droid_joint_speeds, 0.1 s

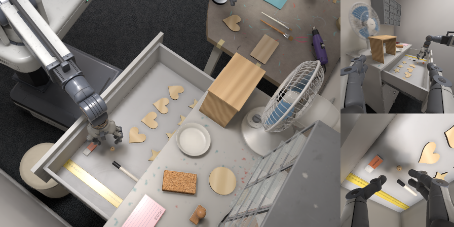R joints 25 87 33 1 -78 -63, 496 -372 85, 15 -4 -99, 78 62 9, 47, tips 0 -32 145, 12 32 146, -12 32 146. L joints 30 91 159 84 -103 0, 624 229 333, 30 -95 -10, -95 -30 0, 126, tips 0 75 145, 12 -74 147, -12 -74 147. Torso joints 565. Camera 733 -658 1195, -6 40 -91, 90 41 12

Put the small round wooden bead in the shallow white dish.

[-0.03, -0.02, 0.006, -0.03, 0.00, 0.04, 0.62, 0.000, 0.000, 0.000, 0.000, 0.000, 0.000, 0.000, 0.000, 0.000, 0.00, 0.00, 0.001, 0.00, 0.00, 0.00, 0.00, 0.000, 0.000, 0.000, 0.000, 0.000, 0.000, 0.000, 0.000, 0.000, 0.000]
